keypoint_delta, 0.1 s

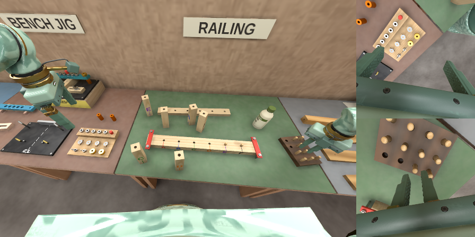R 573 512 238, 0 100 0, 65 0 -76, 21. L -360 311 272, 0 100 -1, 42 -1 -91, 110. Base. Head -1 52. Camera 1416, 0 78 62, 100 0 0

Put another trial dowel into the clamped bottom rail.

R500503500 L500500500
